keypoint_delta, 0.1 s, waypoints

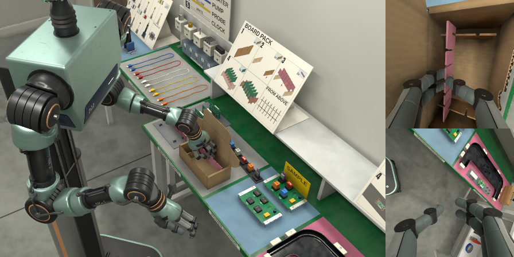R -24 1050 733, 49 87 2, 83 -46 -31, 20, tips 0 -19 145, 12 18 146, -12 18 146. L 59 1280 1259, 36 93 13, -78 37 -51, 0, tips 0 1 142, 12 -13 148, -12 -13 147. Base. Camera 1341, 0 67 75, 100 0 0

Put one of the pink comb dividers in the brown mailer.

R499500499497502503505498500t500500500i500500500m500500500 L500508499500500501500500501t500490495i500509497m500510496 B500500500
